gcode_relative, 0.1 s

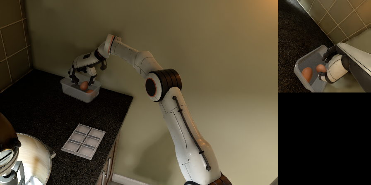R 686 -525 972, 4 -14 -99, 99 16 2, 52, tips 21 30 177, 34 103 178, 9 103 178, -14 57 94, -30 56 84. Camera 282 359 1651, 8 -81 -59, -96 -23 17

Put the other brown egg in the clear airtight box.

G91 G1 X-1.8 Y1.2 Z21.5 A0.0 B0.0 C0.0 S64.1
M100 (thumb) 0.0 -6.0 0.0
M100 (index) 0.0 6.0 0.0
M100 (middle) 0.0 5.0 0.0
